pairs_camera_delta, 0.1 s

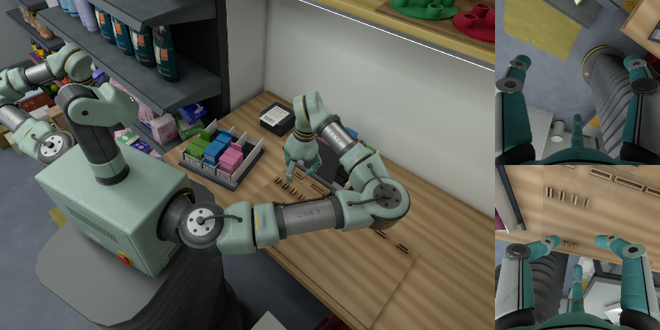R 147 18 947, -3 66 75, 49 66 -56, 61, tips 0 -39 147, 33 20 147, -33 19 146. L -509 -151 1090, 0 66 75, 97 -17 15, 142, tips 0 82 147, 71 -41 147, -71 -41 147. Base. Camera 929, 1 -66 -75

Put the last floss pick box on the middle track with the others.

R: position x=+16 y=+7 z=-10 rotation rx=-0.3 ry=+0.7 rz=-0.5 grip=-1 thumb thumb_x=+0 thumb_y=+0 thumb_z=+0 index index_x=+0 index_y=+0 index_z=+0 middle middle_x=+0 middle_y=+0 middle_z=+0 | L: position x=+0 y=+0 z=+0 rotation rx=+0.0 ry=-0.1 rz=+0.1 thumb thumb_x=+0 thumb_y=+0 thumb_z=+0 | base forward=+0 left=+0 turn_left=+0.0
